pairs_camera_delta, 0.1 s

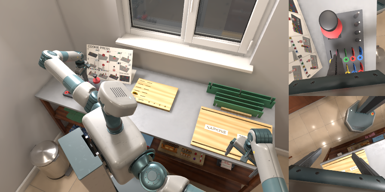R 459 328 1001, 4 64 77, -60 -60 53, 128. L -487 -133 1739, 4 64 77, -37 72 -58, 1. Base. Camera 1330, -4 -64 -77

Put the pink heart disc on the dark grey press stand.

R: position x=+0 y=-1 z=+1 | L: position x=-7 y=+18 z=+17 rotation rx=-0.1 ry=-0.1 rz=+0.1 grip=-1 | base forward=+0 left=+0 turn_left=+0.0
